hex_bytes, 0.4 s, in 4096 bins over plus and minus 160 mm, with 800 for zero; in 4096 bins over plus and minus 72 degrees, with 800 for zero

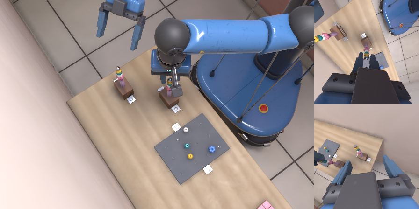R -125 809 461, -28 72 -63, -92 0 40, 94. L 22 825 346, 0 100 0, 100 0 -5, 22. Base. Camera 1002, -1 95 31, 100 2 0

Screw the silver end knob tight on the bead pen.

8008008008008008000007F87FD7FD80580130CC2D800800800
